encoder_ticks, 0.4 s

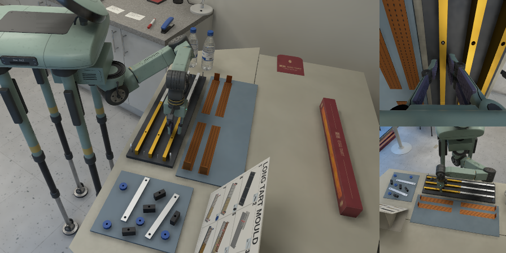R joints -34 108 65 126 61 99 7, 507 -189 50, 0 0 -100, -97 25 0, 24. Torso joints 606. Base. Camera 509 -1084 933, 5 72 -69, 100 -1 5
1656,3274,2782,3478,2737,3174,2129,24,606,0,0,2048

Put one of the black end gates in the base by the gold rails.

1726,3318,2753,3382,2695,3191,2137,30,606,0,0,2048
